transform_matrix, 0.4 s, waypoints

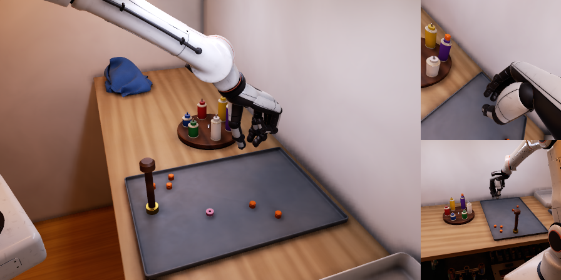R 712 -191 127, 1 0 -100, 99 -15 1, 17, tips 22 47 176, 34 85 178, 9 86 177, -14 57 93, -30 55 84. Base. Camera 112 -676 603, 58 62 -53, 73 -68 1
matrix: 0.152 0.988 0.006 0.712 0.988 -0.152 0.000 -0.191 0.001 0.006 -1.000 0.127; gripper: 0.017; thumb: 0.022 0.047 0.176; index: 0.034 0.085 0.178; middle: 0.009 0.086 0.177; ring: -0.014 0.057 0.093; little: -0.030 0.055 0.084
base: 0.000 0.000 0.000

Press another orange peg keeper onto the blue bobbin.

matrix: 0.156 0.987 0.033 0.684 0.988 -0.156 -0.006 -0.220 -0.001 0.034 -0.999 0.107; gripper: 0.019; thumb: 0.021 0.046 0.177; index: 0.034 0.086 0.178; middle: 0.009 0.087 0.177; ring: -0.015 0.057 0.093; little: -0.030 0.055 0.085
